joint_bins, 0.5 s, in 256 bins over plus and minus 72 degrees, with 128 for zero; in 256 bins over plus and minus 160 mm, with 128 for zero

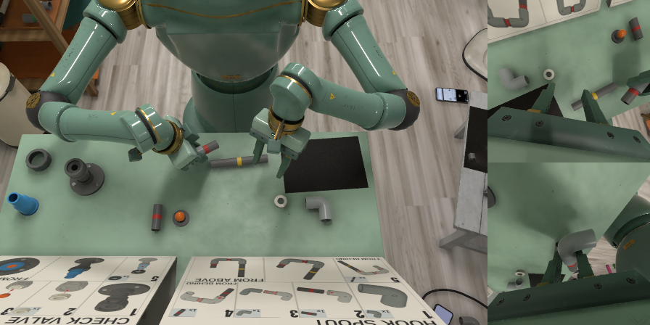R joints 103 31 -66 108 -115 115 99, 502 -57 60, -20 34 -92, -86 -51 0, 26. L joints 97 32 -51 122 125 -136 -84, 551 106 96, 32 -21 -92, -53 -85 1, 51. Torso joints 83. Base. Camera 893 80 867, -41 -3 -91, -1 100 -3

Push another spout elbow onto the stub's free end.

128 128 128 128 128 128 128 38 122 143 132 115 112 129 134 119 128 128 128 128
